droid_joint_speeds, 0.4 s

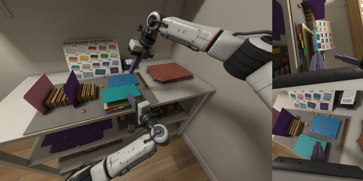R joints 102 15 -88 58 -73 75 -157, 625 -11 177, 20 40 -89, 37 -87 -31, 0. L joints 25 -11 -64 93 -66 -99 156, 514 9 80, 89 43 -14, 14 3 99, 1. Torso joints 281. Base. Camera 154 -6 438, 75 -5 -66, -7 -100 0

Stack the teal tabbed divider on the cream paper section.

[0.00, 0.00, 0.00, 0.00, 0.00, 0.00, 0.00, 1.00, 0.00, -0.01, 0.00, -0.04, 0.00, 0.01, 0.03, 1.00, 0.000, 0.000, 0.000, 0.000]
